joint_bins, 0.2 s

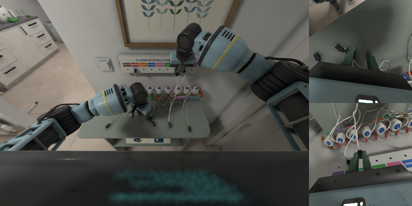R joints 98 23 -78 77 70 -88 52, 606 -128 265, 31 1 -95, -1 100 0, 12. L joints 70 21 -75 90 61 -93 26, 447 75 60, -1 1 -100, 63 77 0, 36. Torso joints 505. Base. Head 0 51. Camera 107 0 604, 63 0 -77, 0 -100 0

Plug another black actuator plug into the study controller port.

128 128 128 127 128 128 128 0 128 128 128 128 128 128 126 83 128 128 128 128 128 128
